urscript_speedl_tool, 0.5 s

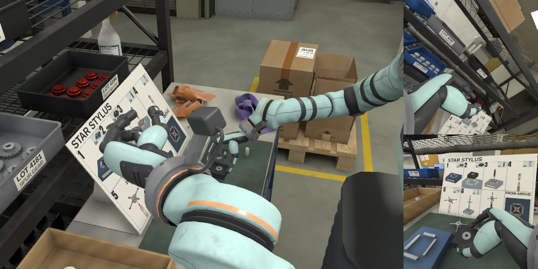R 36 697 798, -26 71 -65, -92 1 38, 26, tips 13 13 104, 13 64 105, 5 38 52. L -74 248 378, 5 -2 100, 98 -20 -5, 6, tips 13 -26 104, 13 -52 105, 5 -37 63. Base. Camera 1649, -1 59 81, 100 2 0

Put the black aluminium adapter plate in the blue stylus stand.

speedl(in_tool([0.134, -0.051, 0.143, 0.13, -0.01, -0.14]), a=5) # right
rq_move(223) # right
set_thumb([0.000, 0.000, 0.000]) # right
set_index([0.000, 0.000, 0.000]) # right
set_middle([0.000, 0.000, 0.000]) # right
speedl(in_tool([0.000, -0.001, -0.002, 0.00, 0.00, 0.00]), a=5) # left
rq_move(236) # left
set_thumb([0.000, 0.000, 0.000]) # left
set_index([0.000, 0.000, 0.000]) # left
set_middle([0.000, 0.000, 0.000]) # left
set_base([0.000, 0.000, 0.000])
